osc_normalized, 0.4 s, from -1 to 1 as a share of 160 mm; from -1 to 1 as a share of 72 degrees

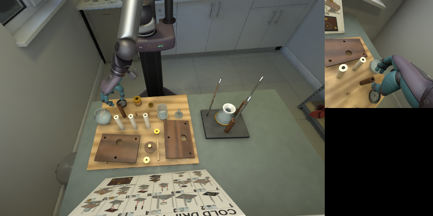R 532 -130 149, 0 0 -100, 51 -86 0, 34, tips 15 22 125, 24 71 125, 6 72 125, -10 40 66, -21 39 60. Base. Camera 955 91 662, -58 -2 -82, 4 100 -5

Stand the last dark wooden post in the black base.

[0.005, 0.000, -0.005, 0.000, 0.000, 0.000, 0.28, 0.000, 0.000, 0.000, 0.000, 0.000, 0.000, 0.000, 0.000, 0.000, 0.000, 0.000, 0.000, 0.000, 0.000, 0.000, 0.000, 0.000, 0.000]
